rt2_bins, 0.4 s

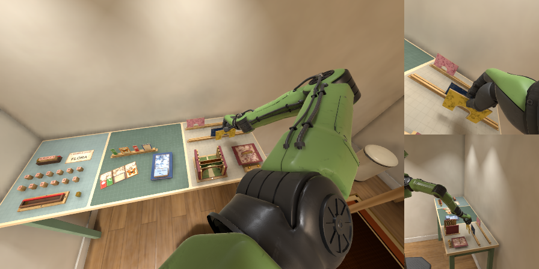R 423 -537 138, 15 -3 -99, 84 -53 15, 0, tips 15 41 124, 23 54 126, 6 54 125, -10 43 56. Base. Head -43 49. Camera 107 -54 743, 48 -45 -76, -68 -73 0

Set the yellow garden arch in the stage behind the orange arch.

0 133 195 159 127 113 122 255 128 128 128 128 128 128 128 128 128 128 128 128 128 128 128 128 128
